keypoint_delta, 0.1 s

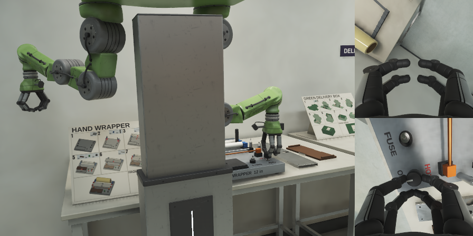R 407 378 1278, -1 100 -1, -11 1 99, 26, tips 18 -20 146, 18 21 145, -18 4 144, -18 -4 145. L -647 150 1310, 0 100 0, -61 0 -79, 14, tips 18 15 131, 18 -15 131, -18 -15 130, -18 15 131. Base. Camera 462, -1 15 99, 100 4 0

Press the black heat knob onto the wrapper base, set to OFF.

R499503501499500514502500485t501536479i499451469m500458462r500543461 L500500500t500500500i500500500m500500500r500500500 B500500500
